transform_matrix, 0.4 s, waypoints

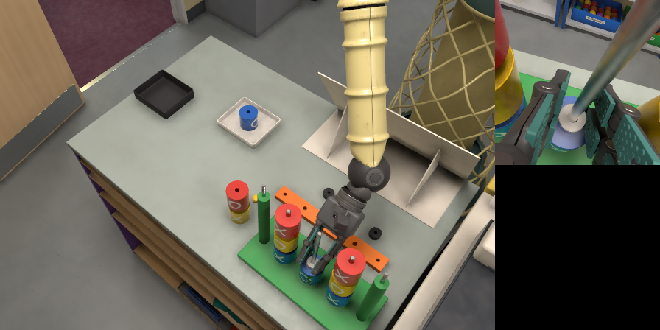R 1010 -144 118, 73 -13 -67, -18 -98 0, 27. Camera 1402 -38 1045, -48 -32 -82, -52 85 -3
matrix: 0.657 -0.180 0.732 1.010 -0.120 -0.984 -0.135 -0.144 0.744 0.001 -0.668 0.118; gripper: 0.027

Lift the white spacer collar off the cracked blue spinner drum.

matrix: 0.657 -0.166 0.736 1.009 -0.111 -0.986 -0.123 -0.143 0.746 -0.001 -0.666 0.131; gripper: 0.000
